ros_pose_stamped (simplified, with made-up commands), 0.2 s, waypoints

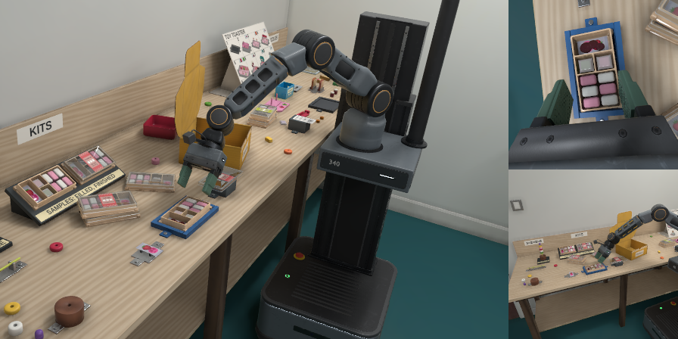R 642 -315 84, 66 -1 -76, -2 -100 0, 62. Base. Camera 1757 235 747, -85 -30 -43, -38 92 11
pose: {position: {x: 0.6417, y: -0.3147, z: 0.0841}, orientation: {x: 0.937, y: -0.011, z: 0.350, w: 0.003}}
gripper: {position: 0.0620}
base: {forward: 0.0000, left: 0.0000, turn_left: 0.000}

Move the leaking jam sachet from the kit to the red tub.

pose: {position: {x: 0.6807, y: -0.3161, z: 0.0812}, orientation: {x: 0.926, y: -0.008, z: 0.377, w: 0.004}}
gripper: {position: 0.0384}
